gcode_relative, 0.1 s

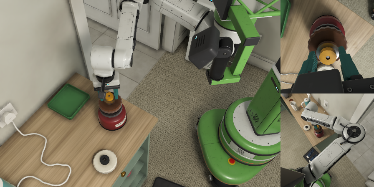R 790 72 179, 0 0 -100, -100 1 0, 47. Base. Camera 748 694 1080, -8 -56 -82, -99 14 0

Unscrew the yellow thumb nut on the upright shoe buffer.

G91 G1 X0.0 Y0.0 Z0.0 A0.0 B0.0 C0.0 S7.0
